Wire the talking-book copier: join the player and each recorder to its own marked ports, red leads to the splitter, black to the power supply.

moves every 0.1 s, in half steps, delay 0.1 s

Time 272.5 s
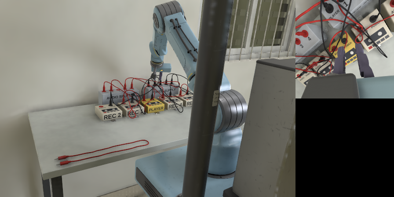C520 R512590581500591542600500502021e516505487

R445504381467526502500
R445504381466526504500
R445504381465528506500
R442506381467528507500
R441504379467528510500
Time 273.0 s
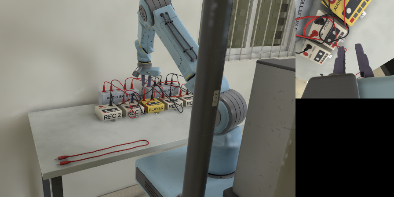C520 R497591550503599513597500477021e505499473

R443502380468526512500
R442502381468526512500
R439502382467526514500e491482463
R437502381469528515500
R439502382471528516500
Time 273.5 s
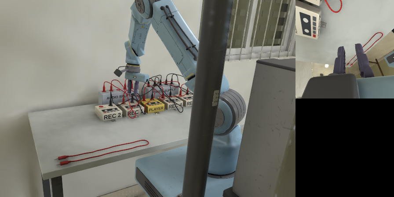C520 R481591518491598485588501453021e502493462

R439502382472528519500
R440500385472526521500
R438500384474526522500
R438500384476526523500
R437498386476526523500
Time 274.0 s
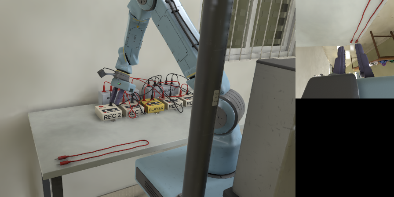C520 R465592487468588466573501432021e504487453

R439498387477528526500
R440498389479526525500e493494467
R446498402483524523500
R456498419487520520500
R469500444490514515500
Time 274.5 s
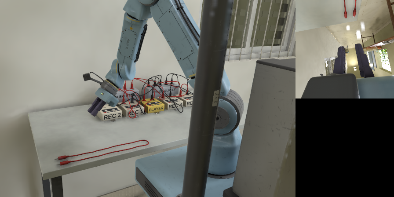C520 R448591458441571462555501416021e503484444

R479500463494508511500
R490500481497504505500
hold
hold
hold
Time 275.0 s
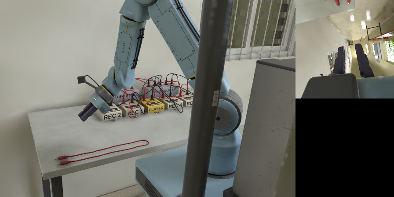C520 R443591449433564463548500412021e501485441

R494514494
R488532489
R479558480
R472578471
R468590467
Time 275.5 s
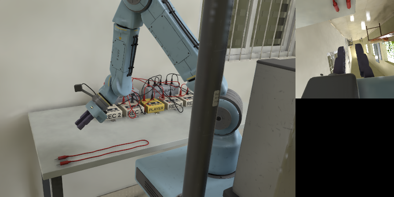C520 R439602445433564463549500413021e491493443

R467596464
R472592468
R477578476
R483558486
R489540492
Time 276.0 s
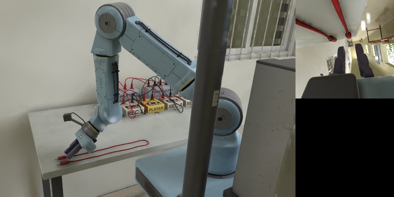C520 R432624438433564463549500413021e476510443

R496524495
R498512499
R500504500
hold
hold
R500500500498500499480
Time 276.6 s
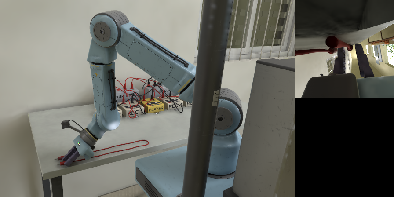C520 R431628437433564463548500413021e472515443

hold
hold
hold
hold
hold
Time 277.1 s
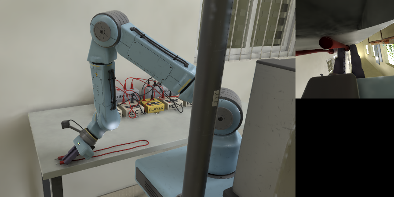C520 R431628437433564462548500413011e472515443

R500496500
R502488501
R502474505503498499500
R502460513505496496500
R504442523506490489500
